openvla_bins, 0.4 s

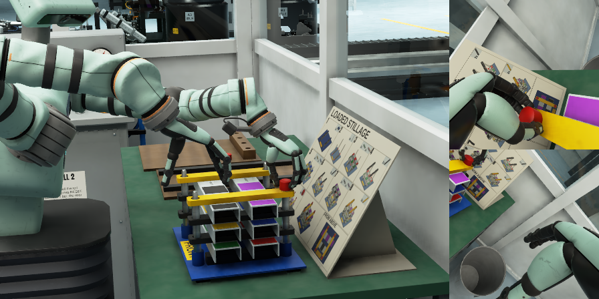R -50 49 1256, 2 97 26, 99 -7 16, 81, tips 13 -10 103, 18 89 104, 3 90 105. L 127 69 1556, 4 97 24, -91 -6 40, 20, tips 14 -21 104, 18 -53 105, 3 -54 105. Base. Camera 648, -3 -97 -26

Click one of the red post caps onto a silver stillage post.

127 128 128 128 128 128 255 128 128 128 128 128 128 128 128 128 127 114 126 128 128 128 118 128 136 128 128 118 128 128 121 128 128 128 128
